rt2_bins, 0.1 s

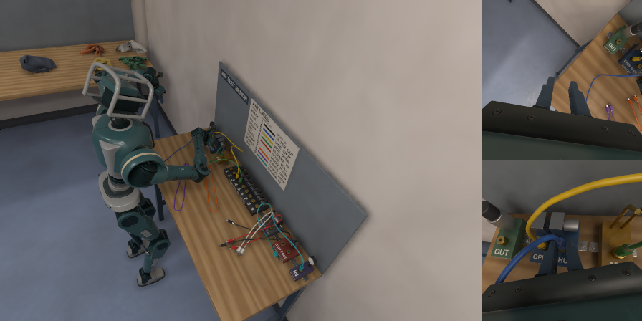R 583 113 79, 68 20 -71, 27 -96 -1, 16. L 333 382 284, 25 14 -96, 47 -89 0, 27. Base. Camera -137 -1104 1344, 44 56 -70, 85 -51 13

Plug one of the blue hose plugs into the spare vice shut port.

0 128 128 127 128 128 128 255 128 128 128 128 128 128 193 128 128 128
